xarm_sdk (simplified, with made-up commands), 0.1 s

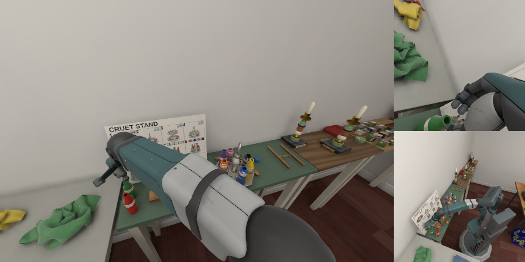R 175 619 139, 4 0 -100, 15 99 0, 28, tips 15 25 124, 24 68 125, 7 68 125. Base. Camera 19 214 570, 74 38 -55, 46 -89 0
arm.set_servo_cartesian([175.2, 618.8, 139.0, 179.9, 2.2, 171.2])
arm.set_gripper_position(246)
arm.move_thumb(15.0, 25.4, 124.4)
arm.move_index(23.5, 68.2, 125.4)
arm.move_middle(6.8, 68.1, 125.3)
base.move(0.0, 0.0, 0.0)

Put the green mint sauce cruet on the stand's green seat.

arm.set_servo_cartesian([175.2, 619.0, 134.8, 179.9, 2.2, 171.2])
arm.set_gripper_position(245)
arm.move_thumb(15.0, 25.1, 124.4)
arm.move_index(23.6, 68.2, 125.5)
arm.move_middle(6.8, 68.1, 125.4)
base.move(0.1, 0.0, 0.0)
